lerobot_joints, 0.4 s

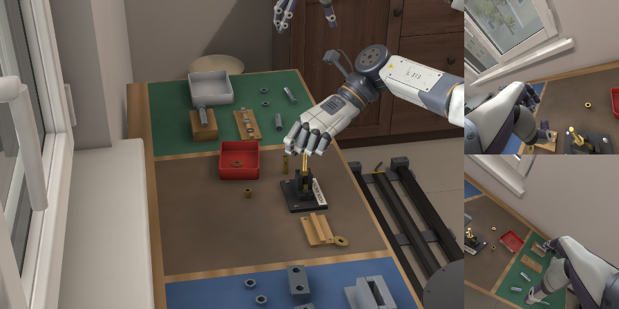R joints 105 38 -73 102 74 -97 61, 560 -132 293, 0 0 -100, 100 0 0, 96, tips 15 -12 123, 21 106 124, 4 106 125, -13 107 122, -28 104 102. L joints 101 37 -101 107 44 -87 108, 634 161 143, 31 -1 -95, -82 -50 -27, 23, tips 17 -20 107, 17 -73 108, 6 -44 74, -10 -40 66, -22 -39 59. Torso joints 579. Camera 910 1275 867, -10 -84 -53, -99 14 -3
{"right_j1.pos": 105.5, "right_j2.pos": 37.6, "right_j3.pos": -73.1, "right_j4.pos": 102.5, "right_j5.pos": 74.1, "right_j6.pos": -96.8, "right_j7.pos": 61.5, "right_grip.pos": 100, "right_thumb_x.pos": 14.9, "right_thumb_y.pos": -12.0, "right_thumb_z.pos": 123.1, "right_index_x.pos": 21.1, "right_index_y.pos": 105.6, "right_index_z.pos": 124.2, "right_middle_x.pos": 3.9, "right_middle_y.pos": 106.3, "right_middle_z.pos": 125.3, "right_ring_x.pos": -12.6, "right_ring_y.pos": 106.7, "right_ring_z.pos": 121.6, "right_little_x.pos": -28.1, "right_little_y.pos": 104.4, "right_little_z.pos": 102.2, "left_j1.pos": 101.4, "left_j2.pos": 36.9, "left_j3.pos": -100.9, "left_j4.pos": 107.4, "left_j5.pos": 44.2, "left_j6.pos": -87.0, "left_j7.pos": 107.6, "left_grip.pos": 24, "left_thumb_x.pos": 16.7, "left_thumb_y.pos": -20.4, "left_thumb_z.pos": 106.6, "left_index_x.pos": 16.6, "left_index_y.pos": -73.4, "left_index_z.pos": 107.6, "left_middle_x.pos": 6.3, "left_middle_y.pos": -43.6, "left_middle_z.pos": 74.2, "left_ring_x.pos": -9.9, "left_ring_y.pos": -39.9, "left_ring_z.pos": 65.9, "left_little_x.pos": -21.5, "left_little_y.pos": -38.9, "left_little_z.pos": 59.3, "t1.pos": 579.0}

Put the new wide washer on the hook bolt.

{"right_j1.pos": 105.5, "right_j2.pos": 37.5, "right_j3.pos": -73.0, "right_j4.pos": 102.4, "right_j5.pos": 74.2, "right_j6.pos": -96.9, "right_j7.pos": 61.4, "right_grip.pos": 100, "right_thumb_x.pos": 14.9, "right_thumb_y.pos": -12.0, "right_thumb_z.pos": 123.1, "right_index_x.pos": 21.1, "right_index_y.pos": 105.6, "right_index_z.pos": 124.3, "right_middle_x.pos": 3.9, "right_middle_y.pos": 106.3, "right_middle_z.pos": 125.3, "right_ring_x.pos": -12.6, "right_ring_y.pos": 106.7, "right_ring_z.pos": 121.6, "right_little_x.pos": -28.1, "right_little_y.pos": 104.3, "right_little_z.pos": 102.2, "left_j1.pos": 99.1, "left_j2.pos": 41.0, "left_j3.pos": -101.1, "left_j4.pos": 110.5, "left_j5.pos": 45.6, "left_j6.pos": -95.7, "left_j7.pos": 120.9, "left_grip.pos": 24, "left_thumb_x.pos": 16.6, "left_thumb_y.pos": -20.6, "left_thumb_z.pos": 105.9, "left_index_x.pos": 16.3, "left_index_y.pos": -73.0, "left_index_z.pos": 107.6, "left_middle_x.pos": 6.3, "left_middle_y.pos": -43.6, "left_middle_z.pos": 74.1, "left_ring_x.pos": -10.0, "left_ring_y.pos": -40.0, "left_ring_z.pos": 65.8, "left_little_x.pos": -20.8, "left_little_y.pos": -38.8, "left_little_z.pos": 58.8, "t1.pos": 578.2}
